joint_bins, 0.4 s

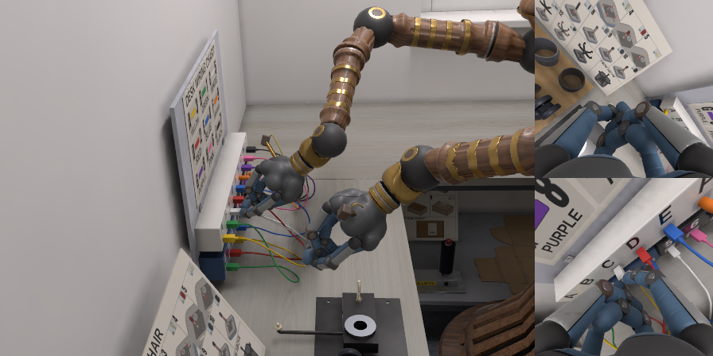R joints 2 102 -114 90 49 -66 -83, 827 172 144, 74 6 -67, -66 -13 -74, 0, tips 0 27 137, 11 0 176, 0 -26 93, -11 -1 176. L joints 91 116 -103 136 40 -46 -88, 638 500 244, 75 19 -63, 61 16 77, 0, tips 0 -27 137, -7 -17 162, 0 26 94, 5 -2 164. Torso joints 191. Base. Camera 507 1443 962, 17 -85 -49, -98 -17 -6

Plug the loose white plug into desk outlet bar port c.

128 128 128 128 128 128 128 0 128 128 128 152 129 139 128 128 128 104 128 139 128 128 128 128 128 128 128 0 128 128 128 128 128 128 128 128 128 128 128 128 128 128 128 128
